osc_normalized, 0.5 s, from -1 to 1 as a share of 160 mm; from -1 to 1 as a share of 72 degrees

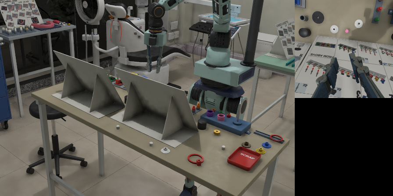R 435 -129 1125, -1 -1 -100, -38 93 0, 30. Base. Camera 1665 850 1676, -70 -58 -41, -65 76 3

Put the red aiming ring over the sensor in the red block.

[0.328, 0.663, 0.163, -0.003, -0.002, 0.100, 0.56, 0.000, 0.000, 0.000]
